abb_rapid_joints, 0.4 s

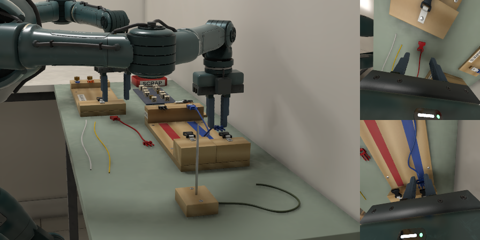R joints 89 25 -89 76 -92 90 -39, 550 -126 875, 2 0 -100, 100 -1 2, 21. L joints 94 56 -95 126 91 -87 168, 363 200 873, 0 -1 -100, 99 15 0, 52. Torso joints 310. Base. Camera 121 -1278 1222, 27 92 -27, 96 -28 2
T_ROB_R: MoveAbsJ [88.9,25.4,-88.6,75.5,-92.0,89.8,-39.3], vmax, fine, tool0;
T_ROB_R: g_MoveTo 20.9;
T_ROB_L: MoveAbsJ [93.9,56.0,-95.3,125.6,90.8,-86.8,168.2], vmax, fine, tool0;
T_ROB_L: g_MoveTo 52.2;
Set_torso [309.5];
Set_base [0.0,0.0,0.0];

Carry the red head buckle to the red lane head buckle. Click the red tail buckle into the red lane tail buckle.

T_ROB_R: MoveAbsJ [88.5,26.7,-88.7,76.1,-92.2,89.4,-39.9], vmax, fine, tool0;
T_ROB_R: g_MoveTo 0.4;
Set_base [0.0,0.1,0.0];
